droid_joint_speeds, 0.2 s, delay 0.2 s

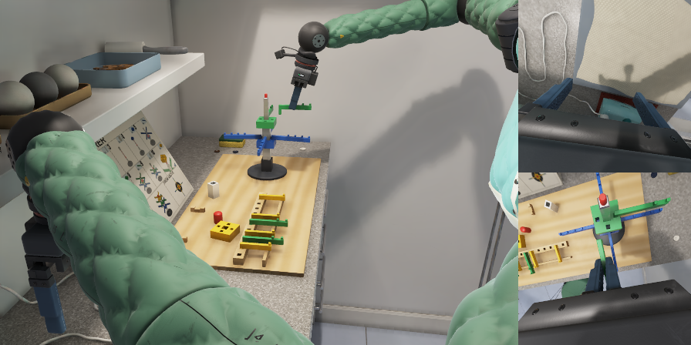R joints 68 97 -76 119 -99 67 27, 585 -629 252, 27 0 -96, -4 -100 -1, 7. L joints 70 50 -68 99 78 -98 46, 807 302 244, 0 0 -100, 0 100 0, 110. Torso joints 871. Base. Camera 489 787 642, 13 -91 -40, -99 -14 -2

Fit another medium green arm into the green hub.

[-0.05, -0.01, -0.03, -0.03, -0.03, -0.07, -0.01, 1.00, 0.00, 0.00, 0.00, 0.00, 0.00, 0.00, 0.00, 0.00, 0.000, 0.000, 0.000, 0.00]
